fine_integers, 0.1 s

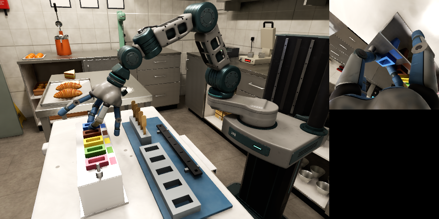R 676 -221 974, 56 -9 -82, 16 99 1, 30, tips 0 -24 156, 100 0 155, 0 25 156, -98 0 156. Base. Camera 776 420 1297, -48 -77 -41, -85 53 0
67590,-22053,97378,2093,25261,-539,2953,0,-2388,15592,9957,0,15525,0,2465,15627,-9816,0,15580,0,0,0

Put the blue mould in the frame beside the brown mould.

67593,-22054,98568,2048,25270,-515,3707,0,-2752,15730,9950,0,15531,0,2859,15763,-9808,0,15586,1,0,-3
